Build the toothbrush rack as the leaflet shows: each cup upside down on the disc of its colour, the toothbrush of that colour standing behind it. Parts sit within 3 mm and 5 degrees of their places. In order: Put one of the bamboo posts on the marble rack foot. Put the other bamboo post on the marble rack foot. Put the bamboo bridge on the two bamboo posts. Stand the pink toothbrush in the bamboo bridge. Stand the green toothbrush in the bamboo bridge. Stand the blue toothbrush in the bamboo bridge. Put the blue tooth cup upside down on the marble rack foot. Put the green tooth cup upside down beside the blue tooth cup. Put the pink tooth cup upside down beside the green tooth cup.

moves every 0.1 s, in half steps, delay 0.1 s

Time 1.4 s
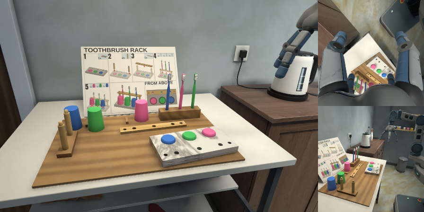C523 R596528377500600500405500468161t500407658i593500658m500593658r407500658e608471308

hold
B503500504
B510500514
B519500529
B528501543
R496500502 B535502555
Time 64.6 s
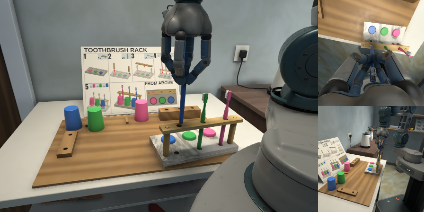C523 R514532369500600500594500466005t500492658i512500657m500515657r489500658e576449337

R498502501501494502500e500510491
R494504501501488502500
R491508500501490502500
R498512501501494502500
R500520500
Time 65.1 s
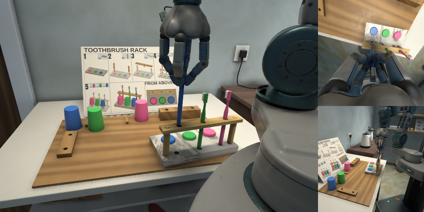C523 R513534369499600500596502472005t500492658i512500657m500515657r489500658e576450336

R498530501
R500548500t500514491m500482490
R502566499
R500574500
R498570501
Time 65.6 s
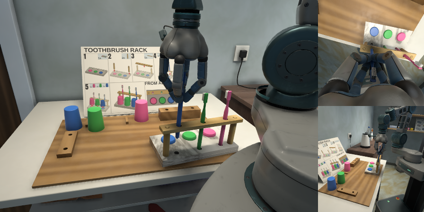C523 R513548369499600500596501472005t500491657i512500657m500515657r489500658e570449339

R500554500
R500538500e481498519
R500526500
R504520498
R497512499
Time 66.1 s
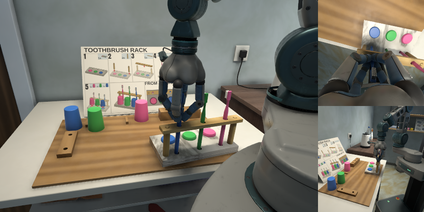C523 R513558369499600500596501472005t500491657i512500657m500515657r489500658e564449343

hold
hold
hold
Rt500511494i488500493m500486493r514500492
Rt500504498i496500498m500495498r505500498
Rt500499500i501500500m500501500r499500500
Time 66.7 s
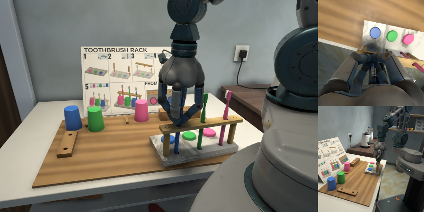C523 R513559369498600501596502472005t500491658i512500657m500515657r489500658e564449343

Rt500497500i503500500m500503500r497500500
Rt500495499i505500499m500505499r495500499
Rt500487500i513500499m500513499r490500499
Ri510500500m500509500
Rt500492500i505500501m500502500
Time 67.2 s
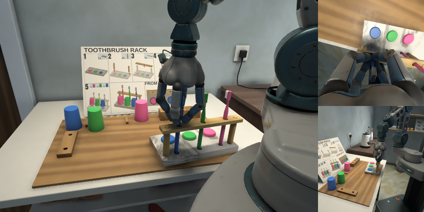C523 R513559369498600501596502472024t500481658i522500657m500524657r481500657e564449343

hold
hold
hold
hold
Rt500505500i495500500m500496500r504500500
hold
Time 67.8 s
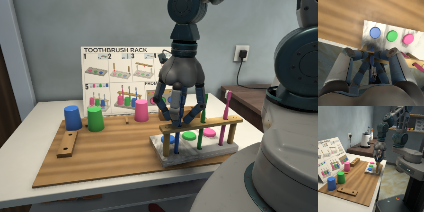C523 R513559369498600501596502472027t500477657i523500658m500523657r477500657e564449343

Rt500505500i495500500m500496500r504500500
Rt500505500i495500500m500496500r504500500
Rt500505500i495500500m500496500r504500500
Rt500505500i495500500m500496500r504500500
Rt500505500i495500500m500496500r505500500
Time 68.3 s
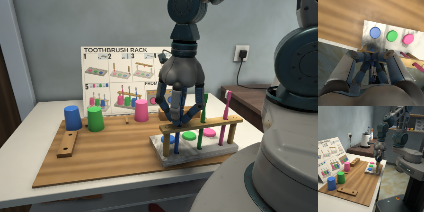C523 R513559369498600501596502472012t500486658i515500658m500517657r484500657e564449343

Rt500505500i495500500m500496500r505500500
Rt500505500i499500500m500500501r505500500
Rt500501500m500501500r505500500
Rt500502499i496500498m500497499r502500499
Rt500507496i489500495m500490495r508500495
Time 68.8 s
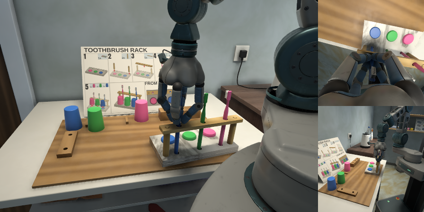C523 R513559369498600501596502472009t500489658i514500658m500516658r488500658e564449343

Rt500511494i483500491m500483492r515500491
Rt500513492i480500488m500481489r518500489
hold
Rt500512493i481500489m500482490
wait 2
R500500500500494500500
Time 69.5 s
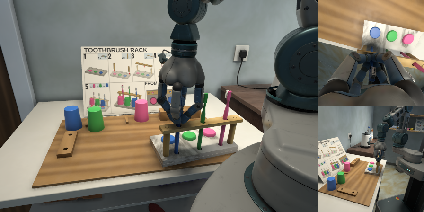C523 R513559369498600501596502472005t500490657i512500657m500514657r489500657e564449343

R500500500500488500500
R500500500500484500500
R500500500500484500500
R500500500500486500500
R500500500500490500500
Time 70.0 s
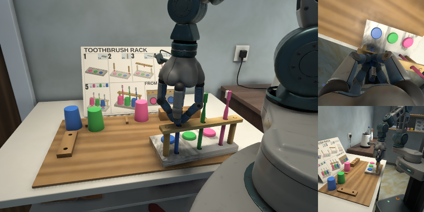C523 R513559369498600500599502484005t500490657i512500657m500514657r489500657e564449343

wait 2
Rt500509495i486500492m500486493r513500493
Rt500503499i495500498m500495498r504500498
Rt500499500i501500500m500501500r499500500
Rt500497500i503500500m500503500r497500500
Rt500495499i505500499m500505499r495500499
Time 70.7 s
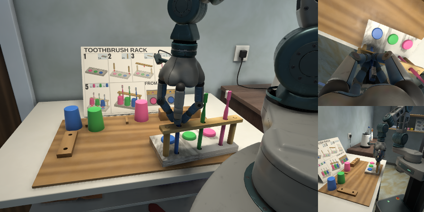C523 R513559369498600500599502487009t500488658i514500658m500516658r487500657e564449343

Rt500489500i511500499m500512499r490500500
Rt500490500m500510500
Ri506500500m500504500
hold
Rt500499500m500498500
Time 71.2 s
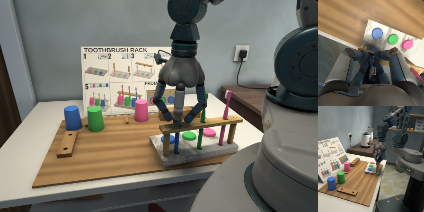C523 R513559369498600500599502487029t500477657i524500657m500524657r477500657e564449343

Rr499500500
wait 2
R497476506500498500500t500487500i512500500m500512500r488500500
R489456517502496499500t500481500i518500500m500518500r482500500
R470460546502490499500r484500500
R450478575499484498500
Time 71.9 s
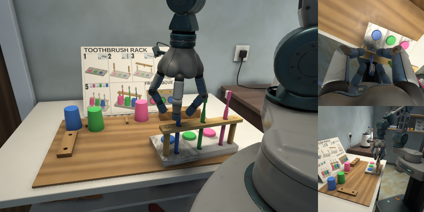C523 R510552374498600501600502491060t500460657i538500657m500538657r462500658e564449343

R439496593499482498500t500498500e429516554
R438508595500480500500
R442512593501480502500
R435514594503480501500
R431514590503480501500
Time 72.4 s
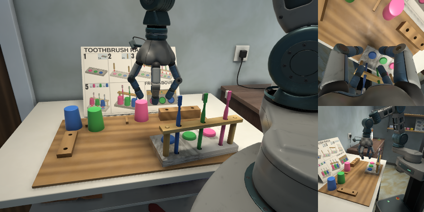C523 R493554399500600500600500509065t500458657i542500657m500542657r458500658e544454359

R424512582503478501500
R412514568503478501500
R401516552503478501500
R393516533503476501500e416550534
R388514516503478501500
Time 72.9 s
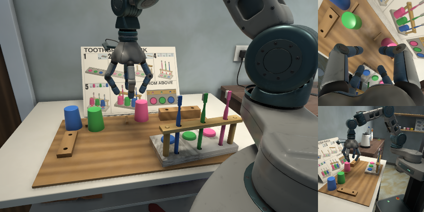C523 R469557415500600500596500529065t500458657i542500657m500542657r458500658e521466373

R385514501503478501500
R383512493501480502500
R385512490500480500500
R387514489503480501500
R391518489503480501500
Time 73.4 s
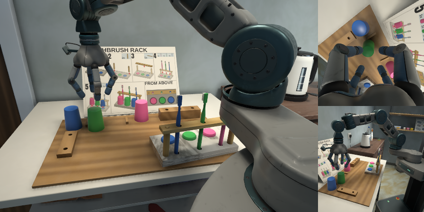C523 R439561414500600500588500547065t500458657i542500657m500542657r458500658e497479375

R401522490501482502500
R431530494501488502500
R461532496
R486520499501498502500
hold
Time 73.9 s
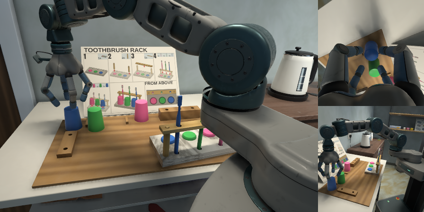C523 R423568412500600500583500556065t500458657i542500657m500542657r458500658e483490374

hold
hold
R498516501
R496534502
R496540502502500499500e494522501
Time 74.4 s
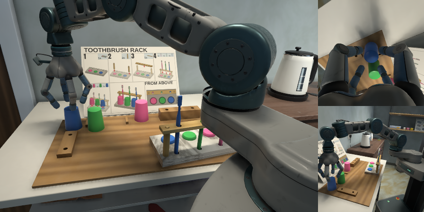C523 R423571412500600500583500556065t500458657i542500657m500542657r458500658e482492374

R498532501e496522502
R498518501
hold
hold
hold
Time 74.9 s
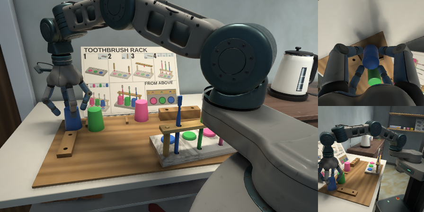C523 R422576412500600501583499556065t500458657i542500657m500542657r458500658e482495374

R503500501t500505500i496500500m500496500r505500500
R504500500
Rt500505500i496500500m500496500r505500500
Rt500505500i496500500m500496500r505500500
Rt500505500i496500500m500496500r505500500
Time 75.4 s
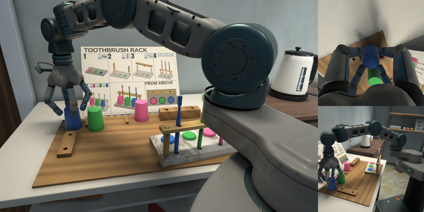C523 R423576412500600501583499556054t500464657i537500657m500537657r464500658e482494374

Rt500505500i496500500m500496500r505500500
Rt500505500i496500500m500496500r505500500
Rt500505500i496500500m500496500r505500500
Rt500499500i496500500m500501500r501500500
Ri499500500m500501500
Rt500506498i494500498m500492498r509500497
Rt500511496i487500495m500485495r516500494
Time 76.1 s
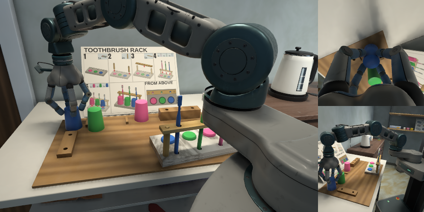C523 R423576412500600501583500556044t500470657i532500657m500533657r469500658e482494374

Rt500514494i481500492m500480492r521500491
Rt500513495
R500494500m500482493
R500474500t500512496
R500448500
R502422499
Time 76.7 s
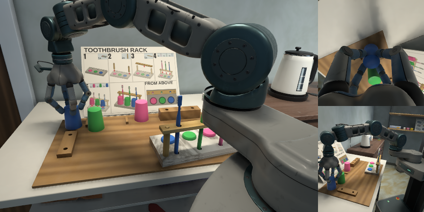C523 R423572412500600501583500556043t500471657i531500657m500532657r470500657e483492374

R510406497500504500500
R536414487500514500500
R565434478500522500500
R589466472498530501500
R601494468497536499500e595442487
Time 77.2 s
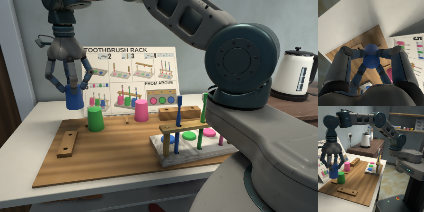C523 R432552409499600502589500546043t500471657i531500657m500532657r470500657e496475370

R604510466497536499500
R604512466499536498500
R603510464499536498500
R602510465497536499500
R604510466497536499500
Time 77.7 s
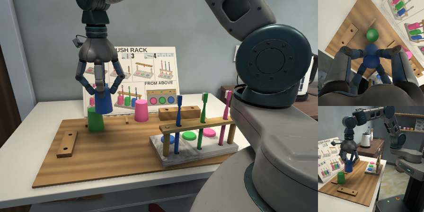C523 R460554400500600501599500513043t500471657i531500657m500532657r470500657e521462365

R604510466497536499500
R603510467499536498500
R603510467499536498500
R603510467497536499500
R600512466497536499500
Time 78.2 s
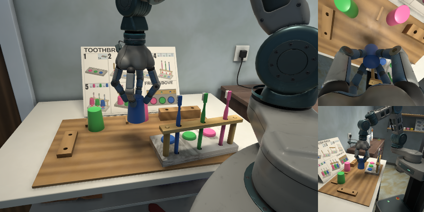C523 R488557392500600501598501479043t500471657i531500657m500532657r470500657e542453357

R595520469499532498500
R581528474499528498500e553496480
R550534484499518498500
R523532492500508500500
R504522498
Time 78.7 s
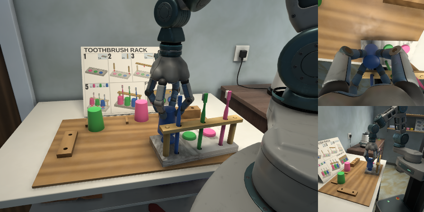C523 R508564385500600501590500456043t500471657i531500657m500532657r470500657e552452353

R502510499
hold
hold
R500500500
R500506500497500499500
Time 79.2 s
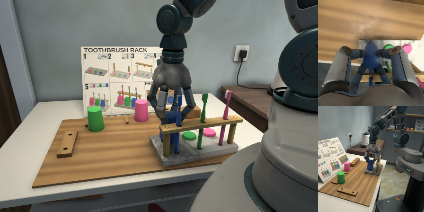C523 R509566385500600501590500456043t500471657i531500657m500532657r470500657e552452353

R498514501496500497500
R498518501
R500516500
R500508500
R500504500
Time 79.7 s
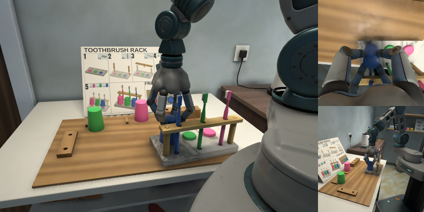C523 R509570385501600499590499456043t500471657i531500657m500532657r470500657e549454356

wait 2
Rt500509497i487501495m501486495r515501494
Rt500503499i496500499m500495499r505500499
Rt500499500i501500500m500501500r499500500
Rt500497500i503500500m500503500r497500500
Rt500495500i505500500m500505500r495500500
Rt500493500i507500500m500506500r493500499
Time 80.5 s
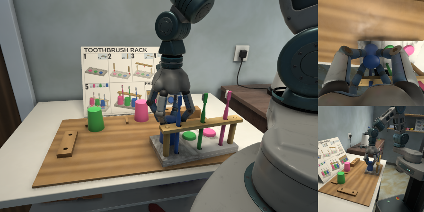C523 R509570385501600499590499456048t500468657i533500657m500535657r467500658e549454356

Ri504500500m500504500
Rm500501500r497500500
hold
hold
R500478500t500496500i504500500m500503500r497500500
R496454502
